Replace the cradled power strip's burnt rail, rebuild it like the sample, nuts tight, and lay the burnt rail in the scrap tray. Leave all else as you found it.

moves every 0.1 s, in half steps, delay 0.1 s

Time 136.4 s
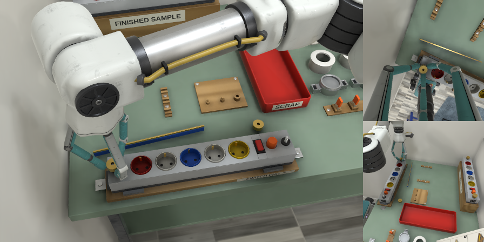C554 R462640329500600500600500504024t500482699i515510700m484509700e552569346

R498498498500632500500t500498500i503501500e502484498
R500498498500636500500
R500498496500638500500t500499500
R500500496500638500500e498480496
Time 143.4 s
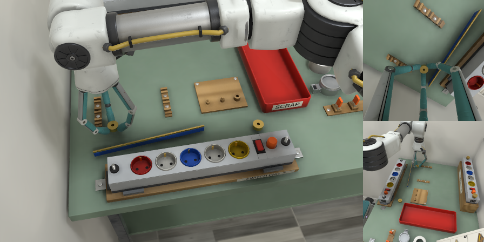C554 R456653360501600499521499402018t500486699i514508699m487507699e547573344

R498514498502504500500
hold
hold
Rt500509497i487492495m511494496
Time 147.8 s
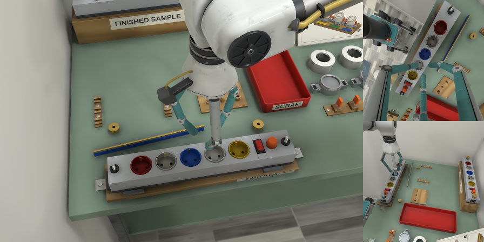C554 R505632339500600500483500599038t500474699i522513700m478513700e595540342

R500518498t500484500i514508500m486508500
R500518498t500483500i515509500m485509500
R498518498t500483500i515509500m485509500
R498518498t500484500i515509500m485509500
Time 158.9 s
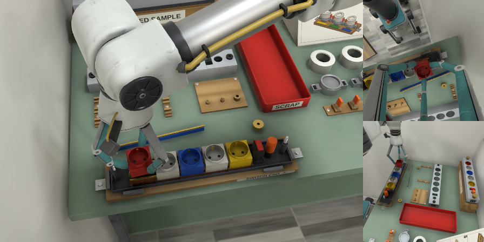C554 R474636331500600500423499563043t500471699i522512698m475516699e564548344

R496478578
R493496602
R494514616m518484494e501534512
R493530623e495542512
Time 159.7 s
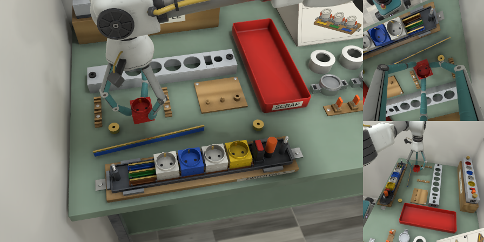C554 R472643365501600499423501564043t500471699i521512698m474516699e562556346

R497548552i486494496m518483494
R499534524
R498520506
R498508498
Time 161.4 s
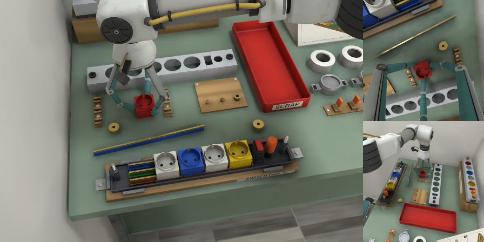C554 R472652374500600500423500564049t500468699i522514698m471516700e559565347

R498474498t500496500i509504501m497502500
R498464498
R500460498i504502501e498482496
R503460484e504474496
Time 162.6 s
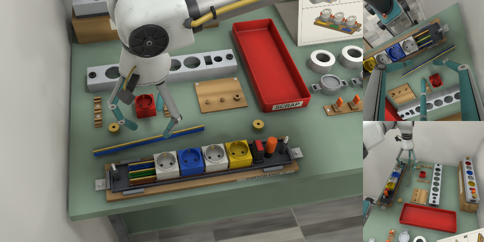C554 R482637346500600501432499573062t500462700i532519700m468518700e572549346

R531508404498512500500
R522512433498508500500
R512508461
hold
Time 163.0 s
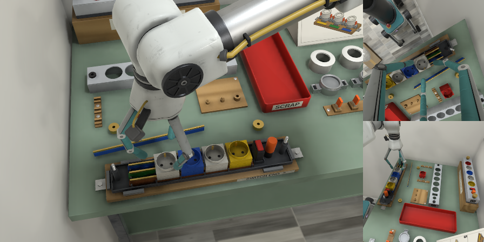C554 R486639334500600500436499577062t500462700i532519700m468518700e575547345

hold
hold
hold
R498520500t500503499i497498499m504498499
R500540500t500508498i490494498m510494498
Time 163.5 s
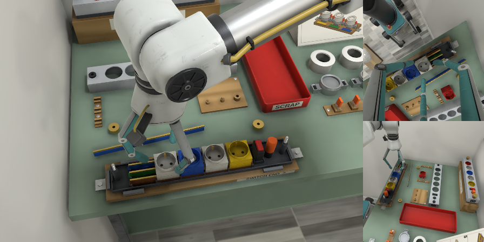C554 R486639332500600500436500577062t500462700i532519700m468518700e575547345

R500546500t500503499i496498499m504498499
R500536498t500498501i503501501m497502501
Ri506503501
hold
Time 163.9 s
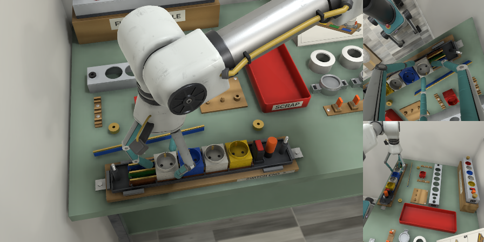C554 R486646333500600500436500577057t500464700i530517699m470517699e575551347

hold
R498500498
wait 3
Rt500503500i498499500m503498500
Rt500509500i493496500m505497500
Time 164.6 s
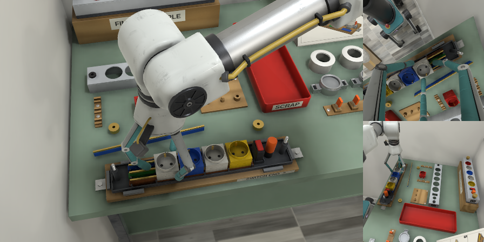C554 R486646333500600500436500577058t500464700i531518699m470518700e574552347

Rt500505500i491495500
R500496498t500506500i496498500m505497500
R500484498t500502499m501499499e502488496
R498468498t500508498i493496498m509495498
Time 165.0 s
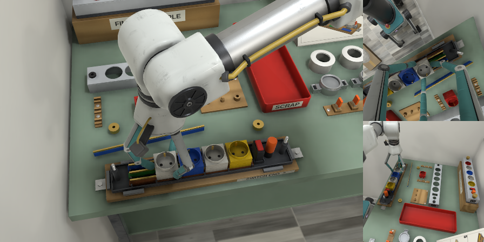C554 R486646333500600500436500577048t500470700i525514699m473516700e574552347

R498446498t500514496i484491495m516489495
R496432500t500518495i479488493m522485493
R487438515i481489494
R474454533t500516496m522485493
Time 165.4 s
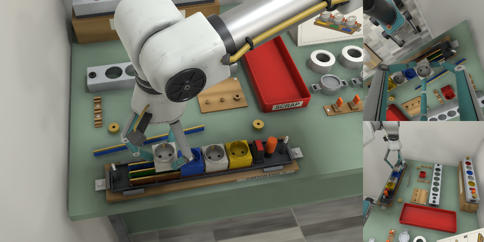C554 R486638333500600500436500577044t500472699i522513699m474516699e575547345

R455476556
R442494575e452516501
R436504585
R435506590
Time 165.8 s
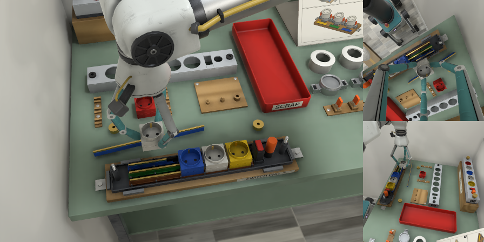C554 R479634343500600499436501577044t500472699i522513699m474516699e571547345

R435506590502500500500
R435506590
R433508590i482490494m521484492e421534488
R435512588
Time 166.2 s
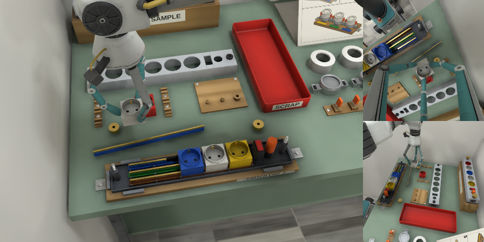C554 R468635359500600499436501577044t500472699i522513699m474516699e559553344

R442536575
R455562560
R472576538
R487570519
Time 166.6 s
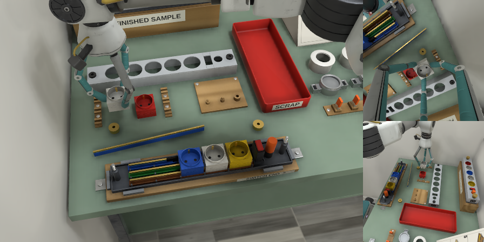C554 R458643372500600499436501577044t500472699i522513698m474516699e546560342

R496552504e490528501
R498534498m520483493
hold
R500508496
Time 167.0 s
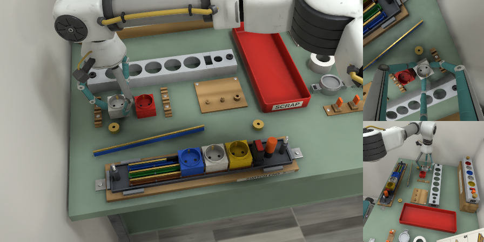C554 R457651374500600500436500577044t500472699i522513698m474516699e544566342

hold
hold
hold
R498498496500498500500t500512497i487493496m515488495
Rt500504499i496498499m505496499
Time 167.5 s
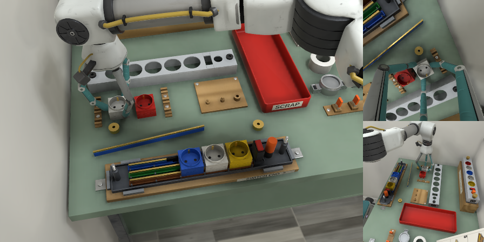C554 R458652374500600500436500577044t500472699i522513698m474516699e544566342

Rt500499500i501500500m499500500
R500498498t500499500i501500500m499501500
R500498498500502500500t500498500i502501500m499501500
R500494498t500498500i502501500m499501500
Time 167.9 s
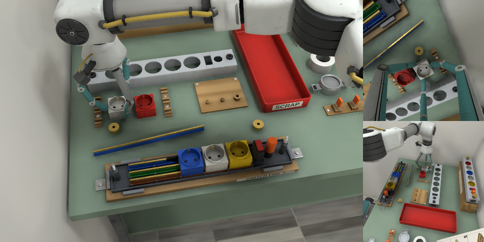C554 R457652373500600500435500576048t500470699i523514699m472517699e544566342

R500482498t500496500i506503500m497502500
R500468498t500496500m497501500
R500460496i505502501m499500500
R502458494
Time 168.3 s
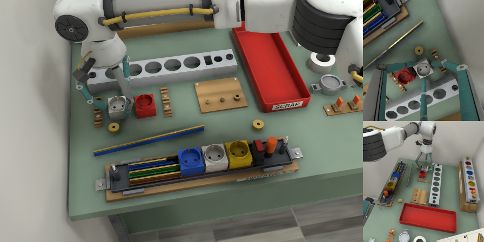C554 R458650374500600500436500577056t500466699i528517699m469518699e544565342

R515462479t500499501i502501501
R534464464
R559468441e575458518
R578470424e593452519
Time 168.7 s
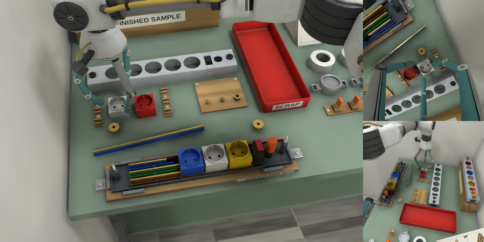C554 R461643370500600500436500577059t500464700i531518700m469518699e551560344

R590470413e597450515
R591472409
R591476409
R591482409
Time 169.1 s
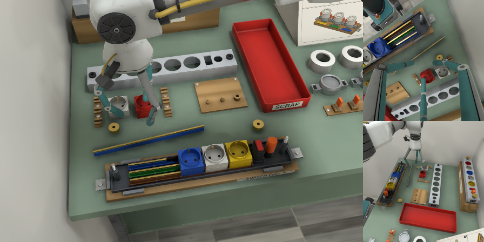C554 R476638356499600501436499577059t500464700i531518700m469518699e569551346

R591490409
R589496411e580480498
R578506422e566486496
R563516437e548494497
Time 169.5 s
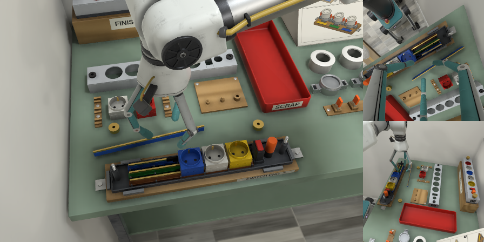C554 R490637343499600501436499577059t500464700i531518700m469518699e580548346

R538534460
R517546481
R504544492
R500534496
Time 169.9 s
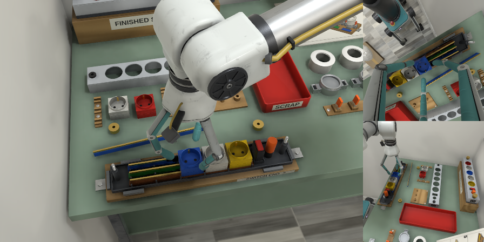C554 R498643335500600500436500577059t500464700i531518700m469518699e586549346

R498518496
hold
hold
hold
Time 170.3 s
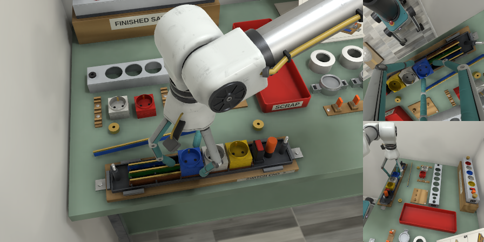C554 R498646335500600500436500577059t500464700i531518700m469518699e586551347

Rt500503500i497499500m502499500
R500498498500498500500t500509500i492496500m507496500
Rt500503499i497498499m503498499
R500496498500500500500t500508498i490494498m510494498
R498484498t500513496i485491495m517489495
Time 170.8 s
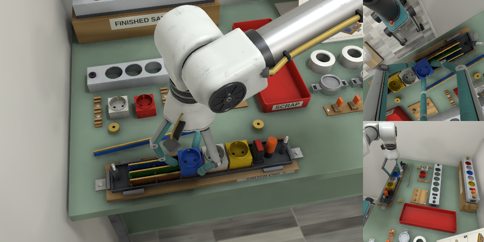C554 R498646335500600500435500576049t500469700i526515700m473516700e586551347

R498470498t500517496i481489494m521487494
R498446498
R498432502i484491495m519486494
R497428522500496500500e513468487
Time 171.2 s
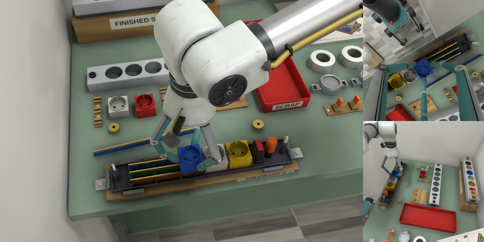C554 R498642335500600500436500576043t500471699i522513698m475516699e587549346

R497440548500490500500m518485494
R494472582500482498500
R492506607500476498500
R493542623500474498500
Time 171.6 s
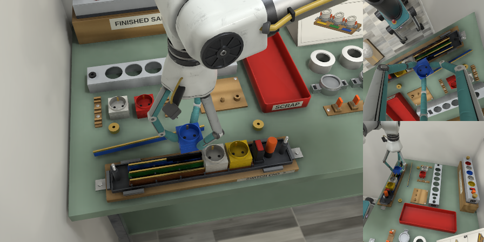C554 R498632342500600500432500573043t500471699i522513698m475516699e588545345

R493562625502474500500e487562521
R494568608502476500500e483554517
R495564586502480500500
R495554552m518484493
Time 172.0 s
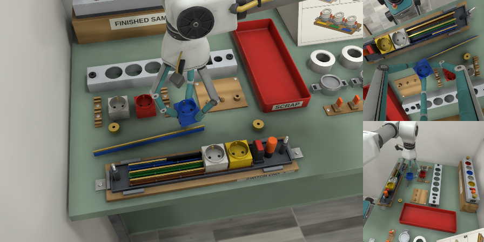C554 R497641362500600499422501562043t500471699i522513698m475516699e586555348

R497546526
R498534506
R500526498
R500516498502500502500
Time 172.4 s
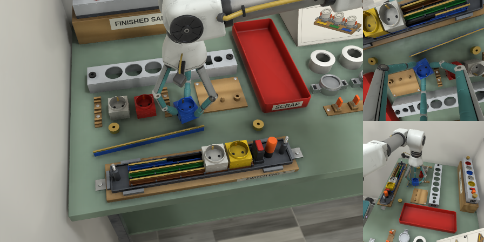C554 R496650370501600499418501558043t500471699i521513698m474515699e584560349

hold
hold
hold
R498498498500498500500t500508498i493496498m509492497
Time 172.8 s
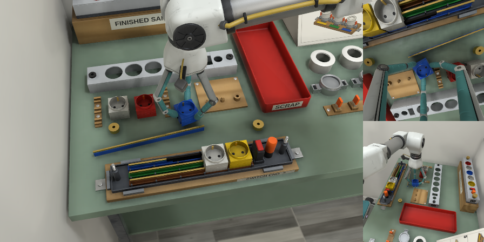C554 R496652370500600500418500558043t500471699i521513698m474515699e584562350

Rt500501500i500500501m500500501
Rt500499500i501500500m499500500
Rt500499500i501501500m499501500
R498498496500502498500t500498500i502501500m499501500
R500494496t500498500i502501500m498501500
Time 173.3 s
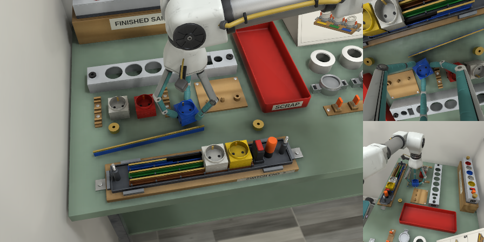C554 R496652370500600500418500557048t500468699i523514698m472516699e584562350

R500482496t500497500i503501500m497501500
R500468498t500498500i504502500m498501500
R500460498t500498500i505503500
R500458494i504503501
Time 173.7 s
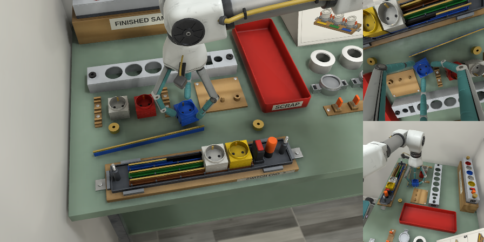C554 R496648370500600500418500558055t500465699i527516698m470518699e584560349

R507450476500504500500i503502501e518468491
R519442449500510500500t500499501i502501501m499500500
R534446418500518500500
R542460394500524500500
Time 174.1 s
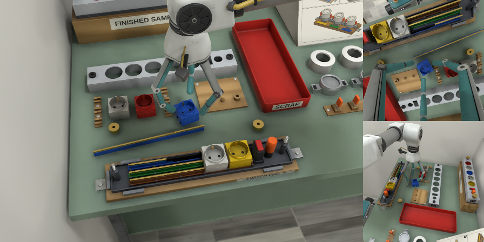C554 R498641365500600500420500561059t500464699i530518700m469518699e587555348

R548478381500526500500e555470485
R548490379500528500500e551470483
R542500394500524500500
R535514412498520498500
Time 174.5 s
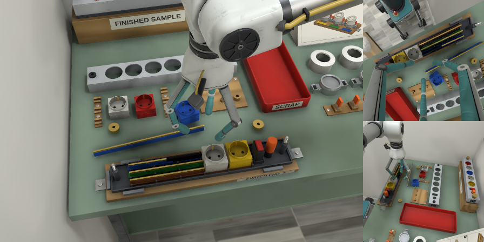C554 R506637346500600501431499572059t500464700i531518700m469518699e596549345

R521532447
R508546472
R501546490
R500534496500500500500
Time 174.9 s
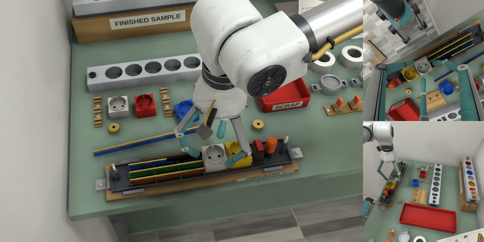C554 R510643337500600500436500577059t500464700i531518700m469518699e599549345

R498518498
hold
hold
hold
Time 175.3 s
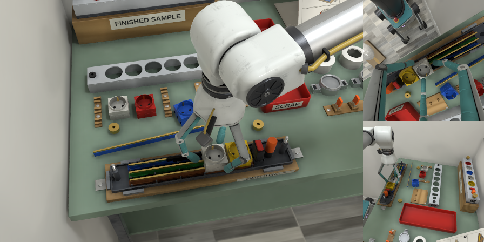C554 R510646337500600500436500577059t500464700i531518700m469518699e598552346

hold
Rt500506500i496497500m505498500
R500498498500498500500t500511500m509495500
R500498498500500500500t500506500i496497500m504498500
R500496496t500500499i495497500m499500500
R498484496
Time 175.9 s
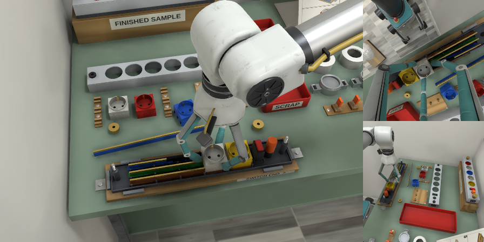C554 R510646337500600500435500576049t500470700i527515700m473516700e598552346

R498468498t500506499i496498499m506496499
R498444498t500513498i489494497m515491497e507468488
R500428502500498500500t500519496i482490494m522487494
R507434520500486500500t500518495i480489493m522485493
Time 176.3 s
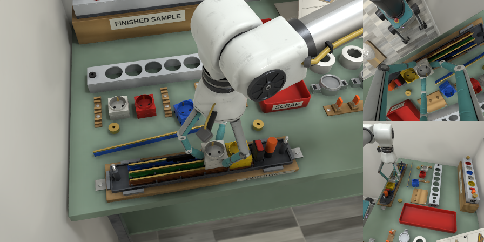C554 R510642337500600500436500577045t500472699i523513699m473517700e599550345

R516454545500468500500
R528472579500448500500m521484493
R535486600500434500500
R537532600500434498500
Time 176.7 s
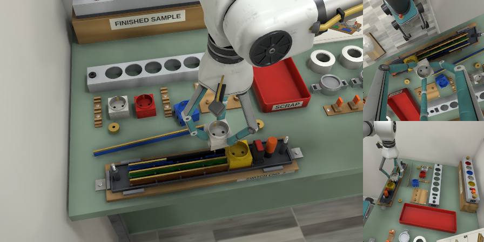C554 R512633344500600500425500566043t500473699i522513699m474517700e603547343

R530580582500442498500e525566515
R519602551502462498500e511562515
R509592524e505548512
R500562506
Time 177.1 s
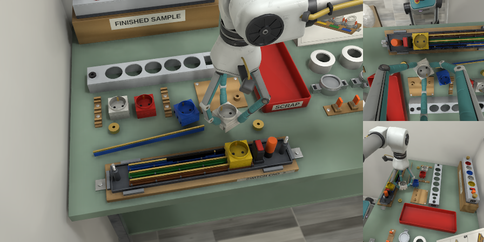C554 R518643359500600499407501537043t500473699i522513699m474517700e607557345

R500538496
R498520496
hold
Ri482491494m521483492
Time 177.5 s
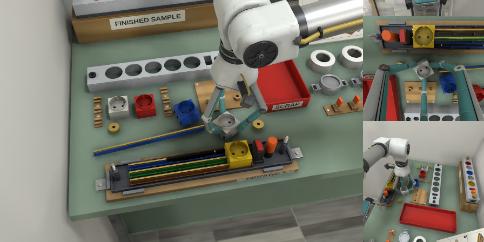C554 R518652360500600500406500534043t500473699i521513698m474517699e607561346

hold
hold
Rt500509498i491495498m510492498
R498500498500498500500t500501500i500500501m500500501
R498500498500500500500t500499500i501501500m499501500
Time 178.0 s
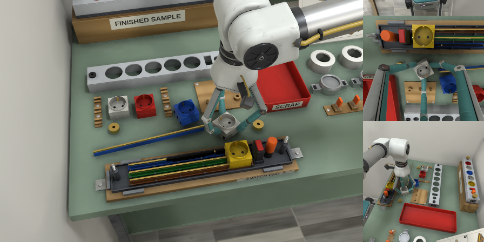C554 R518652360500600501406500534043t500472699i521513698m474517699e607561347

Rt500499500i501501500m499501500
R500498498t500498500i502501500m499501500
R500492498t500498500i502501500m498501500
R500480498t500494500i507503500m495501500
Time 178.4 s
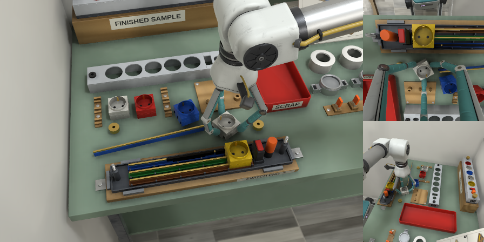C554 R518652360500600500406500534048t500470699i523514699m472519700e607561347

R498468498i506503500m496500500
R498460496i505503500m499499500
R500454494500504500500
R503438476500516500500
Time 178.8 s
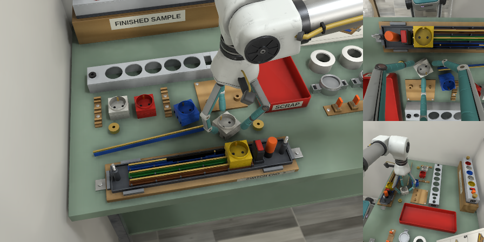C554 R518648360500600501406500534059t500464699i530517699m468519700e607560346

R508424454500532500500e517456483
R512428423500552500500e523448477
R515450403500566500500e523456479
R513492405498566500500e517478487
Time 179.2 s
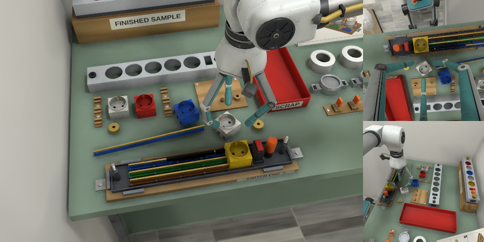C554 R520636351500600501415499553059t500464699i530518699m469518700e611551343

R512528419498556500500e512498495
R507550450498538500500e502514504
R503554474
R501544490
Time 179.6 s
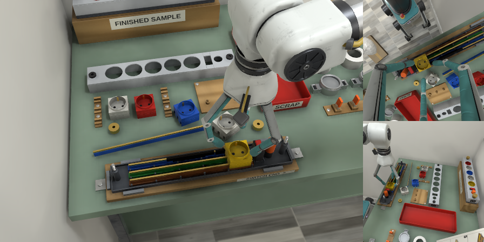C554 R522641339500600500435500576059t500464699i530518699m469518700e611551342

R500534494
R500518498
hold
R498500498
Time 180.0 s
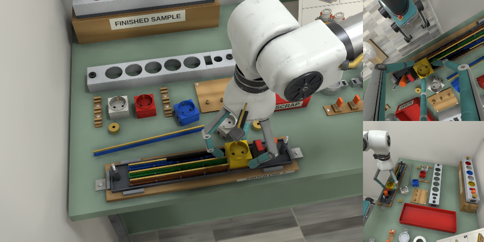C554 R522646339500600500436500577059t500464699i530518699m469518700e611554343

hold
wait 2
R498498498500498500500t500502501i499499501m503498500
Rt500508501i494496501m508495500
Rt500502500i498499500m503498499
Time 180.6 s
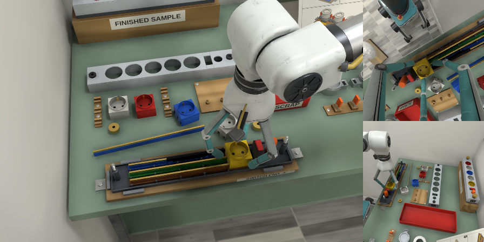C554 R522646339500600500436500577056t500466700i530518699m470517700e611554343

R500496498t500508498i490494498m510494498
R500484498t500513496i484491495m517490495
R500466498500502498500t500518496i480488494m521487494
R498436498t500516496i483490495m520486494
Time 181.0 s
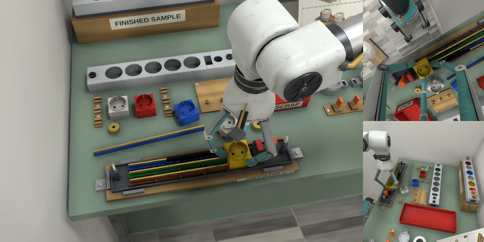C554 R522646339500600500435500576045t500470699i523513699m475516699e611554343

R502416498i484491495
R518418505500504500500m519485493e531466476
R541436516500508500500e553476471
R568458530500514500500
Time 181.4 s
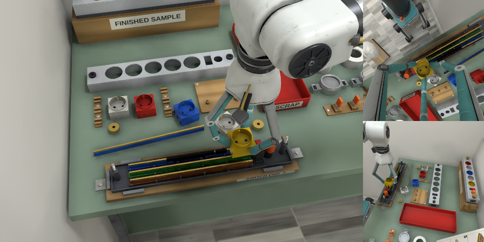C554 R523634339500600500436500577043t500471699i522513698m476516699e613548341

R588470541500518500500
R601478545500520500500m518484493
R605484547500522500500
R605504547502522498500e590532455
